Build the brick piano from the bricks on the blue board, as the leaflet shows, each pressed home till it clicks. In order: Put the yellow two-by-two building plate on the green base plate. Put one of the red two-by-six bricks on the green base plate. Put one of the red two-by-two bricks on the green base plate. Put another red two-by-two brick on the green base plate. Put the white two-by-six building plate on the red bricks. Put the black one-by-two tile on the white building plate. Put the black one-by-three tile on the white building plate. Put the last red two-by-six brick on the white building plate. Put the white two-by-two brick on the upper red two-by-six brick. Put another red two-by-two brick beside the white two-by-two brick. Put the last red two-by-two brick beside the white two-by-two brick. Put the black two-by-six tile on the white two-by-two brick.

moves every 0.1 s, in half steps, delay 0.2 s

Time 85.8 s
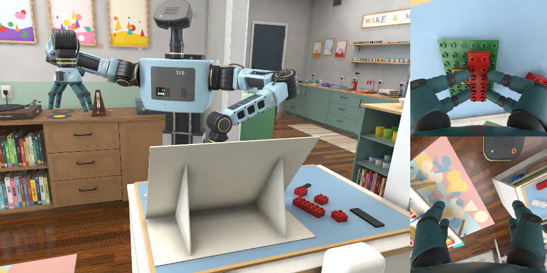C515 R383545501500600500598500481112t519434631i519566631m481566631r481434631e347502567 L513605478500600500600500507029t519523609i519477609m481478609r481522609e574521514

L565450488501522501500
L594464480500532500500
L607482479500536500500
L602498479500532500500
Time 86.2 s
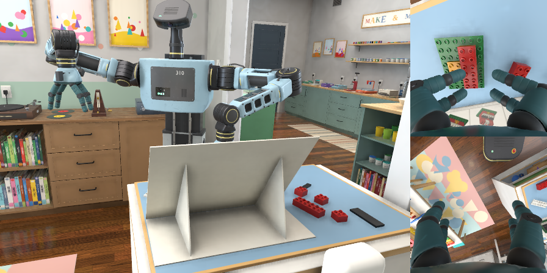C515 R383545501500600500598500481112t519434631i519566631m481566631r481434631e347502567 L522597476499600500600501496037t519527611i519473611m481473611r481527611e581520521

L587506482501524499500
L559514488500514497500
L534516494
L516514498
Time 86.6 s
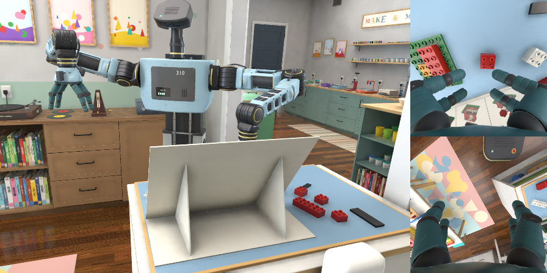C515 R384545501500600500598500481112t519434631i519566631m481566631r481434631e347502567 L538597472499600500598501480037t519527611i519473611m481473611r481527611e586521529

hold
hold
hold
L500512500
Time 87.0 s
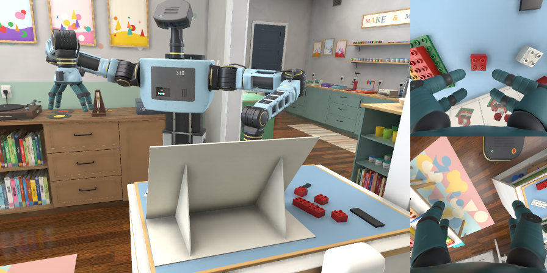C515 R383545501500600500598500481112t519434631i519566631m481566631r481434631e347502567 L540599472500600500598500479037t519527611i519473611m481473611r481527611e586521529

L500524500500498500500
L501538501
L501542501
L501538501e491502486
L501528501
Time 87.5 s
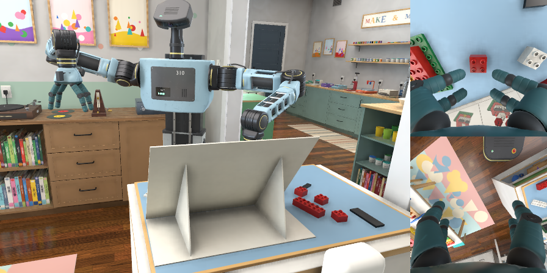C515 R383545501500600500598500481112t519434631i519566631m481566631r481434631e347502567 L540604472500600500598500480037t519527611i519473611m481473611r481527611e585522527

L500516503
hold
hold
hold
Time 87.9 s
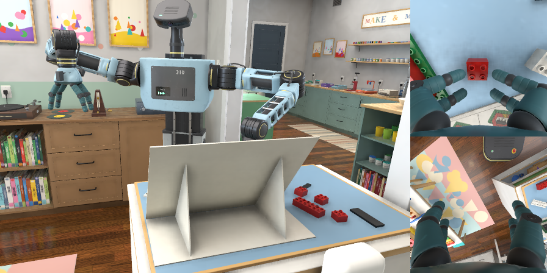C515 R383545501500600500598500481112t519434631i519566631m481566631r481434631e347502567 L540609472500600500598500480037t519527611i519473611m481473611r481527611e584523526

Lt500496498i500504498m500503498r500496498
Lt500490498i500510498m500509498r500490498
Lt500490498m500510498r500490498
Lt500489499i500511499m500510499r500488499
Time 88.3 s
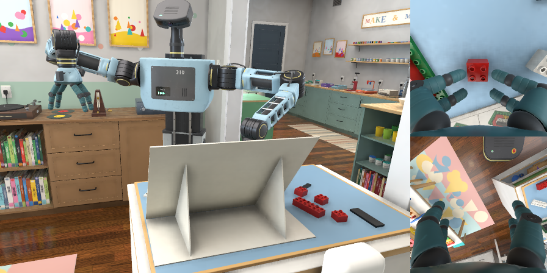C515 R383545501500600500598500481112t519434631i519566631m481566631r481434631e347502567 L540609472500600500598500480029t519523610i519477610m481476610r481523610e584523526

Lt500500499i500500499m500506499r500494499
Lm500505500r500495500
Lt500497498i500503498m500501499r500499499
Lt500495498i500507497m500503497r500497497
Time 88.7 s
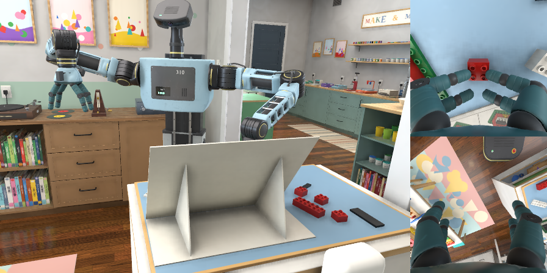C515 R383545501500600500598500481112t519434631i519566631m481566631r481434631e347502567 L540609472500600500598500480021t519518609i519481609m481486609r481513609e584522526

Lt500493498i500509496m500505496r500495496
hold
Lt500493496i500510495
L499496501
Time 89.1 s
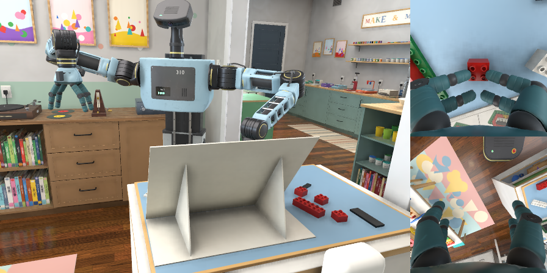C515 R383545501500600500598500481112t519434631i519566631m481566631r481434631e347502567 L540609472500600500598500480020t519517609i519481609m481490606r481509606e584522526

L499488501t500494496
L500478503
L500472503
L500470503
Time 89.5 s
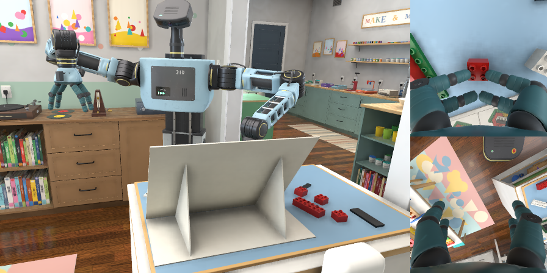C515 R383545501500600500598500481112t519434631i519566631m481566631r481434631e347502567 L540607472500600500598500480020t519517609i519481610m481491605r481508605e585522527

L500474500
L500482500
hold
hold
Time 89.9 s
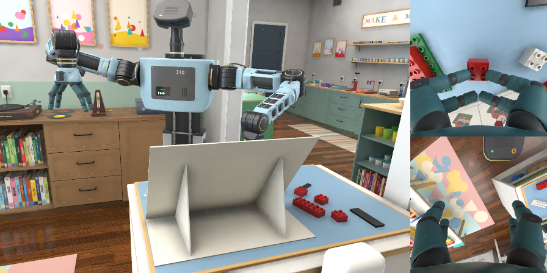C515 R383545501500600500598500481112t519434631i519566631m481566631r481434631e347502567 L540602472500600500598500480020t519517609i519481610m481491605r481508605e585521528

hold
L490484502500504500500
L477470500500512500500
L445466497500540500500
L415474496500572500500e462486450
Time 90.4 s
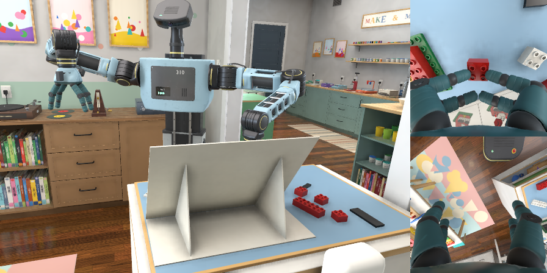C515 R383545501500600500598500481112t519434631i519566631m481566631r481434631e347502567 L539601472500600500598500479020t519517609i519481610m481491605r481508605e585521528

L398484493500598500500e451486436
L395492493500612500500e444488434
L398496493500616500500e435488434
L398500496500614500500
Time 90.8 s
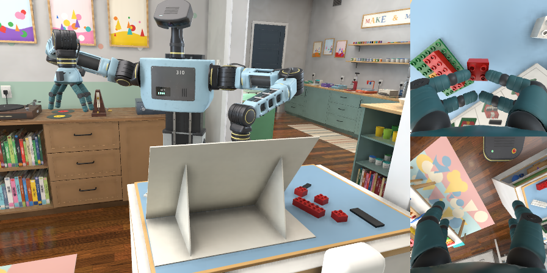C515 R383545501500600500598500481112t519434631i519566631m481566631r481434631e347502567 L525597470500600500579500438020t519517609i519481610m481491605r481508605e578519518

L401502496499600501500
L409506496499580501500
L435512498499550501500
L460514498499524501500
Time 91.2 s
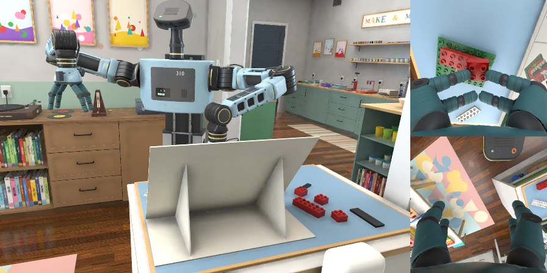C515 R383545501500600500598500481112t519434631i519566631m481566631r481434631e348503567 L507597469501600500524500403020t519517609i519481610m481491605r481508605e566518507

L483512500
L493506502
Lt500495498i500511493
hold
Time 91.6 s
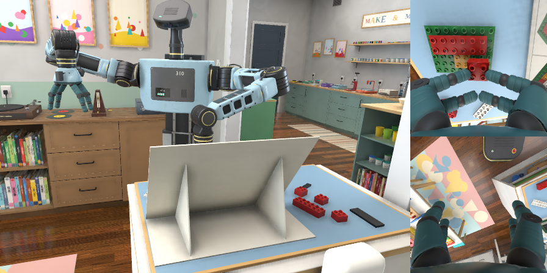C515 R383545501500600500598500481112t519434631i519566631m481566631r481434631e348503567 L500599468501600500508500400020t519517609i519481610m481491605r481508605e562519505

hold
L501510501
L501522501
L501528501
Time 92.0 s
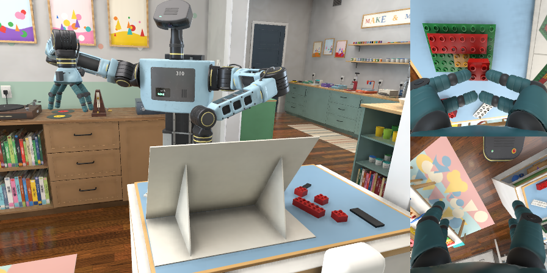C515 R383545501500600500598500481112t519434631i519566631m481566631r481434631e348503567 L499600468500600500508500400020t519518610i519482610m481491605r481508605e562519505

L503528503
L504520504
L507512507
L507506507
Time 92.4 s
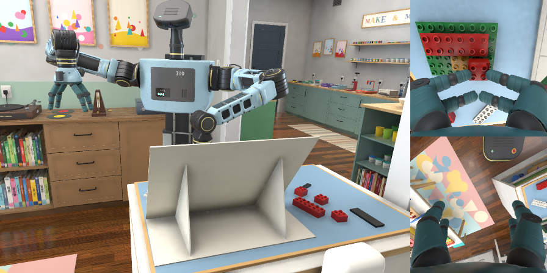C515 R383545501500600500598500481112t519434631i519566631m481566631r481434631e348503567 L499604468500600500508500400020t519518610i519482610m481491605r481508605e561521504

L504504504
L501504501
L501504501
hold
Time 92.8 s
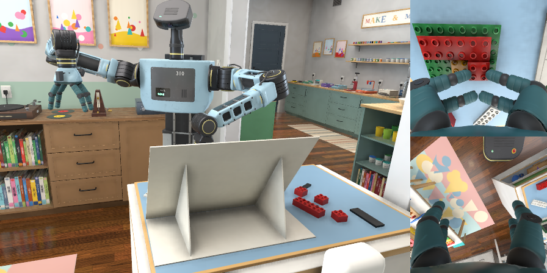C515 R383545501500600500598500481112t519434631i519566631m481566631r481434631e348503567 L500606469500600500508500400020t519518610i519482609m481491605r481508605e562522504

hold
L501498501
L501496501
L501496501500502500500
L503496503500504500500t500493496i500509494
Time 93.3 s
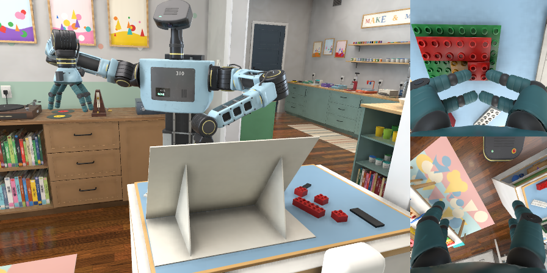C515 R383545501500600500598500481112t519434631i519566631m481566631r481434631e348503567 L500606469500600500508500400020t519518610i519482609m481491605r481508605e562522504

L501500504
L501504504
L500510503
L501514501
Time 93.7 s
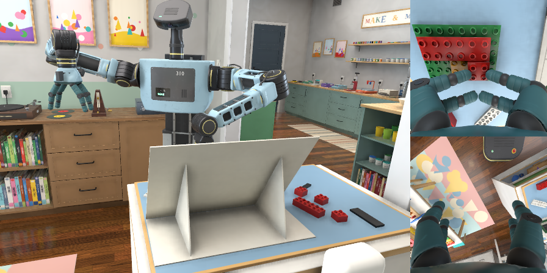C515 R383545501500600500598500481112t519434631i519566631m481566631r481434631e348503567 L500606469500600500506500400020t519518610i519482609m481491605r481508605e562522505

L501518501
L501522501
L500520503
L500524503
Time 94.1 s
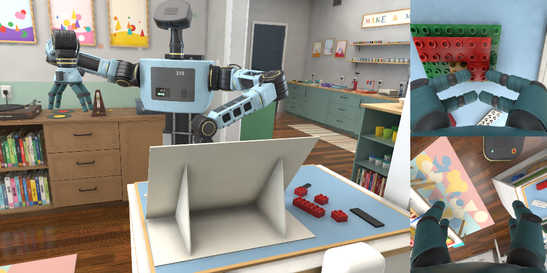C515 R383545501500600500598500481112t519434631i519566631m481566631r481434631e348503567 L501607469501600500506500400020t519517609i519481608m481491605r481508605e561522504

hold
hold
L500516503
L500508503
L500502503
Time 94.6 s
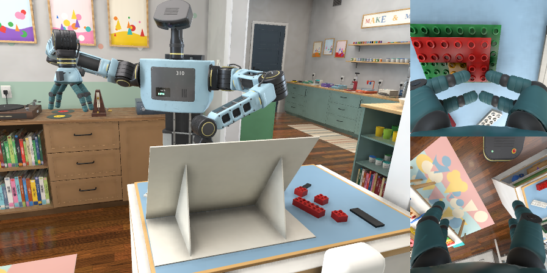C515 R383545501500600500598500481112t519434631i519566631m481566631r481434631e348503567 L501608469501600499506499400020t519517608i519481607m481491605r481508605e561522504

L500498503
hold
hold
hold
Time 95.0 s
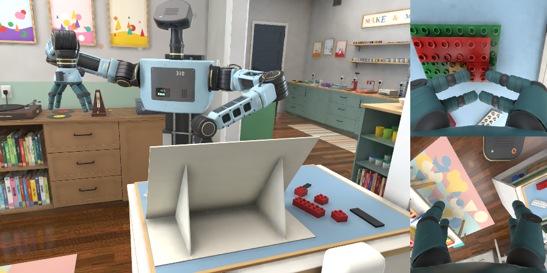C515 R383545501500600500598500481112t519434631i519566631m481566631r481434631e348503567 L501607469501600500506500400020t519517609i519481608m481491605r481508605e561522504

L500498503t500497498i500505498
L500496503t500500499i500500499
L500494503t500502500i500497500m500498500r500502500
L501488501t500504500i500495500m500495500r500505500
L504474501t500509502i500492504m500487503r500514503
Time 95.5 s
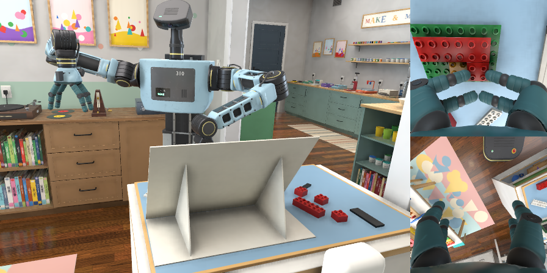C515 R383545501500600500598500481112t519434631i519566631m481566631r481434631e348503567 L500607469500600500506500400021t519517609i519480608m481491605r481508605e562522504

L514460503500498500500t500508503m500485506r500516506e516480510
L547454506500494500500t500506502i500496502m500488505r500513505e537478525
L584458511500490500500m500492503e566482547
Re501504496 L616470515501486501500r500504502e583492567
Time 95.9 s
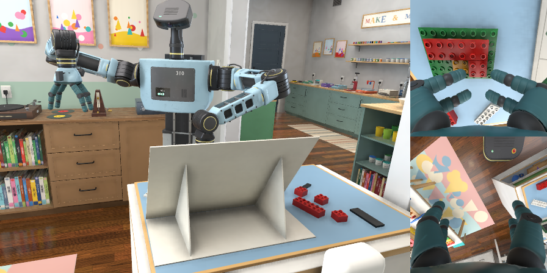C515 R383545501500600500598500481112t519434631i519566631m481566631r481434631e347502567 L503601469500600500507500400037t519526611i519473612m481477610r481523610e565519506

L633480515501482501500m500498501e583498578
L643490516501478499500
L644496515501476499500
L646500513501474499500
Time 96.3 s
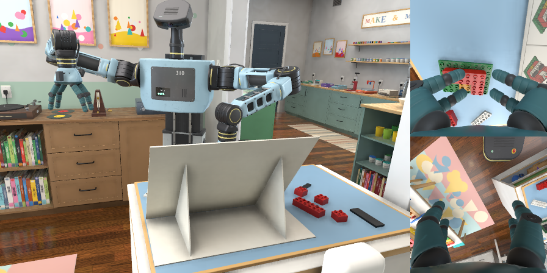C515 R383545501500600500598500481112t519434631i519566631m481566631r481434631e347503567 L525596471499600500518500402038t519527611i519473612m481473611r481527612e580519520

L646502508501474499500
L646500496501472499500
L644500484501472499500
L641500467500474497500
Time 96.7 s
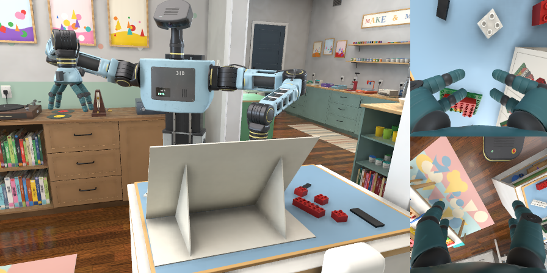C515 R383545501500600500598500481112t519434631i519566631m481566631r481434631e347503567 L550596473499600500533500406038t519527611i519473612m481473612r481527612e590522536

L637502457500476497500
L629502447500478497500
L622502443500480497500
L605504446500484497500
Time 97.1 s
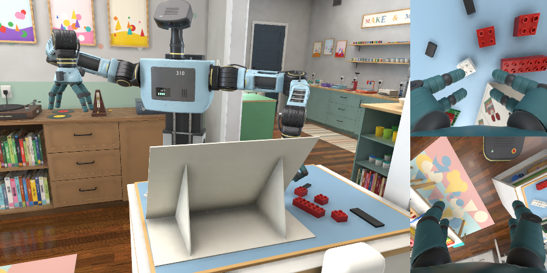C515 R383545501500600500598500481112t519434631i519566631m481566631r481434631e347503567 L575597466499600501547501412038t519527611i519473612m481473612r481527612e591522538

L587506453e478494454
L560510469497494497500e481496462
L538514481
hold
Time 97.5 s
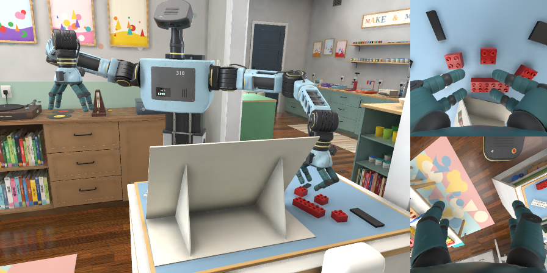C515 R384545501500600500598500481112t519434631i519566631m481566631r481434631e347502567 L591598457498600501553502415038t519527611i519473612m481473612r481527612e587522530

L507506498
hold
hold
L499498501
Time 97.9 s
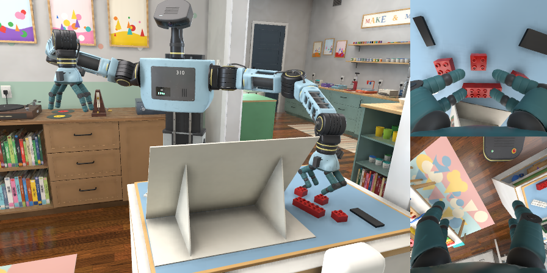C515 R384545501500600500598500481112t519434631i519566631m481566631r481434631e347502567 L593600456499600500554501416038t519527611i519473612m481473612r481527612e586522529

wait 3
L497496503
hold
hold
L499498501
hold
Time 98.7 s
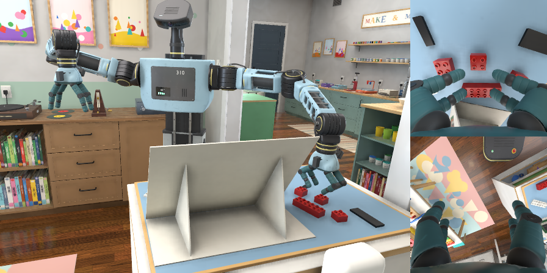C515 R384545501500600500598500481112t519434631i519566631m481566631r481434631e347502567 L593599456500600500554500416038t519527611i519473612m481473612r481527612e586522529

hold
L500510503
L499524504
L499536504
L499540501
L500536503
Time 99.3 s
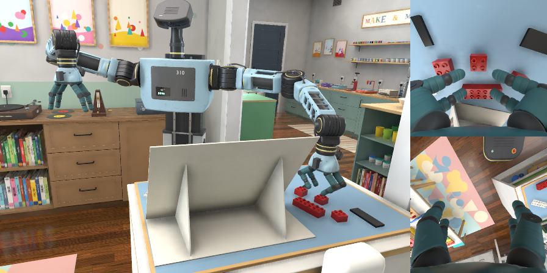C515 R384545501500600500598500481112t519434631i519566631m481566631r481434631e347502567 L593602456500600500554500416038t519527611i519473612m481473612r481527612e586523528

L500526503
L500514503499500499500
hold
hold
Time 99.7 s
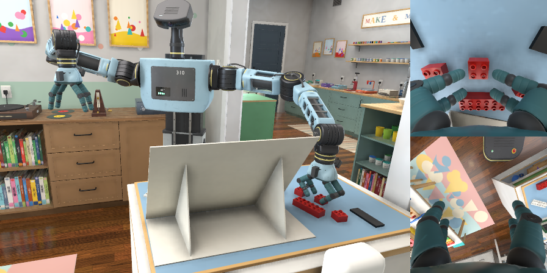C515 R384545501500600500598500481112t519434631i519566631m481566631r481434631e347502567 L593608456500600500554500416038t519527611i519473612m481473612r481527612e585524526

hold
Lt500496498i500504498m500503498r500497498
Lt500490498i500510498m500509498r500491498
Lt500490498i500510498m500510498r500491498
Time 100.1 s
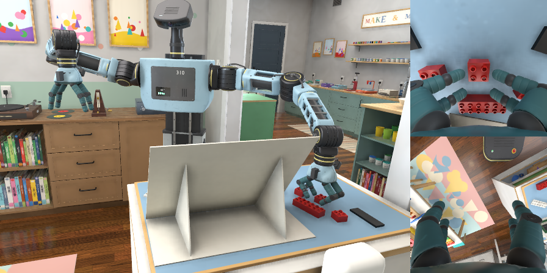C515 R384545501500600500598500481112t519434631i519566631m481566631r481434631e347502567 L593609456500600500554500416037t519526611i519473611m481473611r481526611e585524527

Lt500489499i500509499m500509499r500491499
Lt500501499i500500499m500506499r500494499
Lm500506500r500494500
Lt500498499i500503499m500501499r500499499
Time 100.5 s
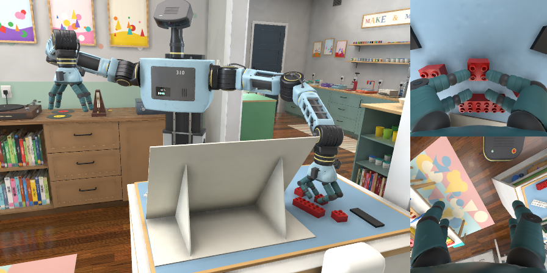C515 R383545501500600500598500481112t519434631i519566631m481566631r481434631e347502567 L593608456500600500554500416020t519517610i519481610m481484609r481516610e585524527

Lt500494498i500506497m500503497r500497497
L499498501
L499494501i500506497
L499488501t500495498i500507497m500502499r500498499
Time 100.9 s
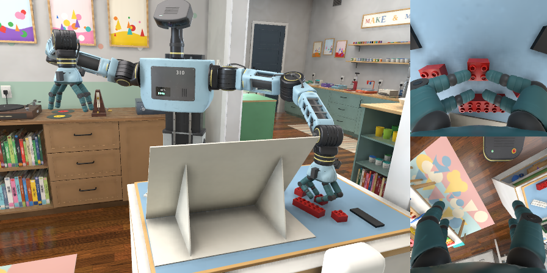C515 R383545501500600500598500481112t519434631i519566631m481566631r481434631e347502567 L593609456500600500554500416020t519517609i519481609m481487607r481513607e585524527

L500478503t500495497i500508496m500502499r500498499
L500470503t500494497i500509495m500502499r500498499
L499470504i500510495m500502499r500497499
L497474503
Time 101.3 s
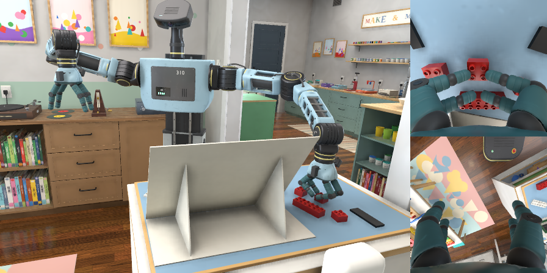C515 R384545501500600500598500481112t519434631i519566631m481566631r481434631e347502567 L593606456500600500554500416020t519517609i519481609m481489606r481511606e585523528

L499482501
L499490501
hold
hold
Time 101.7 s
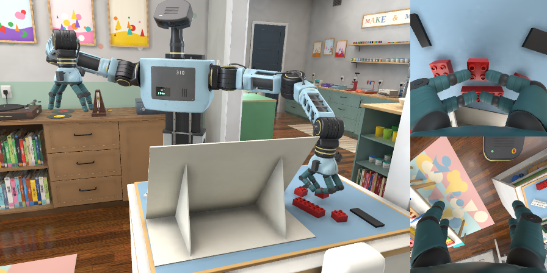C515 R384545501500600500598500481112t519434631i519566631m481566631r481434631e347502567 L593602456500600500554500416020t519517609i519481610m481491605r481508605e586523529

L492482506
L482466513
L451464530500504500500
L419472549500510500500
L392484562500516500500
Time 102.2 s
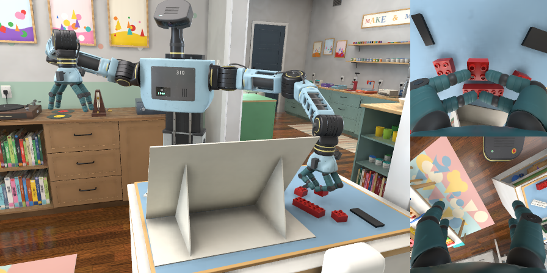C515 R384545501500600500598500481112t519434631i519566631m481566631r481434631e347502567 L591599457500600500554500416020t519517609i519481610m481491605r481508605e588522532

L376492564501518501500
L367496560501522501500
L362500553503524503500
L359500547503526503500
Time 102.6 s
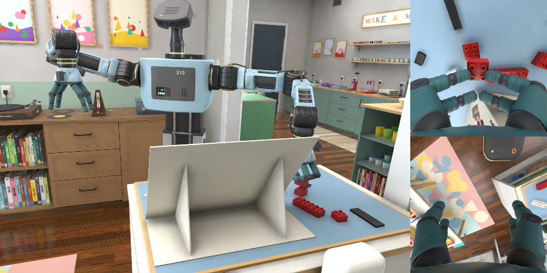C515 R384545501500600500598500481112t519434631i519566631m481566631r481434631e347502567 L572596467501600499546499411020t519517609i519481610m481491605r481508605e591522539

Re501502499 L358500543503526503500e484492462
L358500540501528501500e475486448
L358498537501526501500
L356498536501526501500
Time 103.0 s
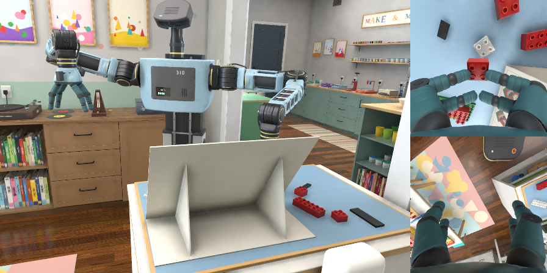C515 R383545501500600500598500481112t519434631i519566631m481566631r481434631e347503567 L548596474501600500532499405020t519517609i519481610m481491605r481508605e589521534

L355500535503524503500i500510493
L358502535501522501500
L365504533501520501500e425486416
L380504529500516503500
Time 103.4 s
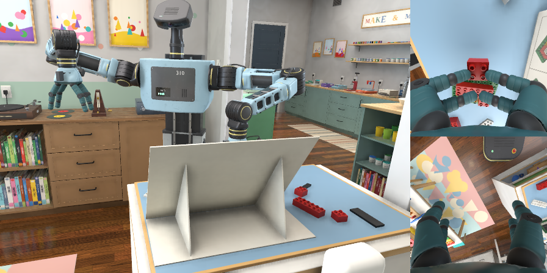C515 R383545501500600500598500481112t519434631i519566631m481566631r481434631e347503567 L522596480501600500517500401020t519517609i519481610m481491605r481508605e580519521

L401506524500512503500
L432510518
L461514512
L480512506
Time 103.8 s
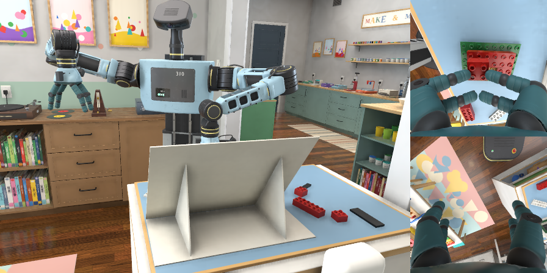C515 R383545501500600500598500481112t519434631i519566631m481566631r481434631e348503567 L502597484501600500507500400020t519517609i519481610m481491605r481508605e569517509

hold
L497504503
hold
L500500503
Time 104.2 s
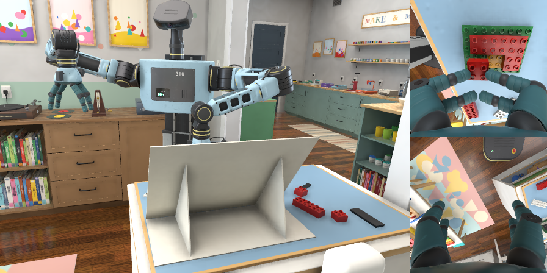C515 R383545501500600500598500481112t519434631i519566631m481566631r481434631e348503567 L498599485500600500507500400020t519517609i519481610m481491605r481508605e567518508

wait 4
L501500501
L504500501
hold
hold
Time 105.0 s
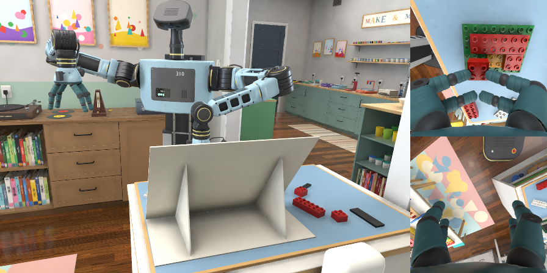C515 R383545501500600500598500481112t519434631i519566631m481566631r481434631e348503567 L498599485500600500507500400020t519517609i519481610m481491605r481508605e567518508

hold
hold
L500510503500502500500
L501520504
L501528504
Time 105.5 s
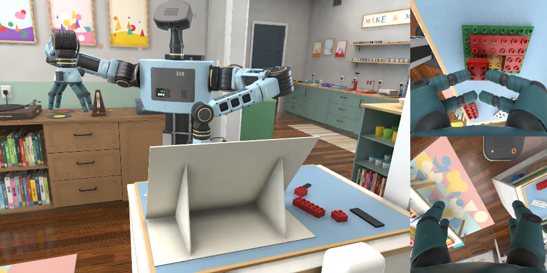C515 R383545501500600500598500481112t519434631i519566631m481566631r481434631e348503567 L499600485500600500507500400020t519517609i519481610m481491605r481508605e567518508

L503528503
L506522500
L507512498
L507506498
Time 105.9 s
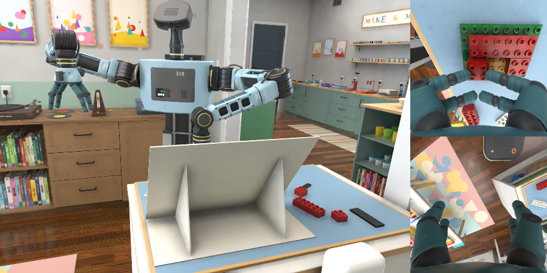C515 R383545501500600500598500481112t519434631i519566631m481566631r481434631e348503567 L499605485500600500506500400020t519517609i519481610m481491605r481508605e566520507

L504506499
hold
L501504501
hold
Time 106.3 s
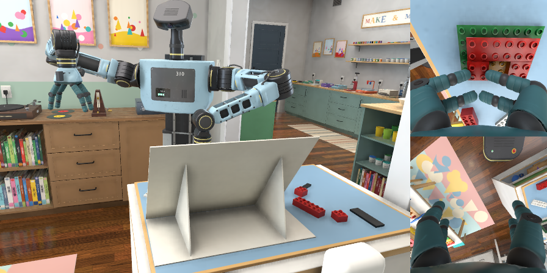C515 R383545501500600500598500481112t519434631i519566631m481566631r481434631e348503567 L500606485500600500506500400020t519517609i519481610m481491605r481508605e566521507

hold
L501508501
L501514501
L500516503
L501518501
L501518501
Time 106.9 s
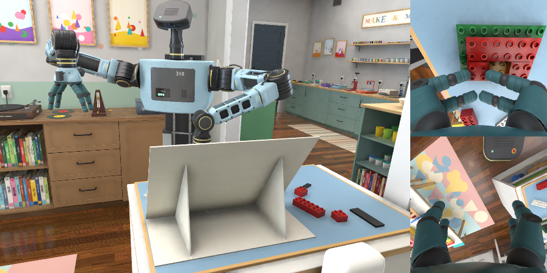C515 R383545501500600500598500481112t519434631i519566631m481566631r481434631e348503567 L500607485501600500506500400020t519517609i519481609m481491605r481508605e566522507

L500520503
L501520504i500510497
hold
L501514501
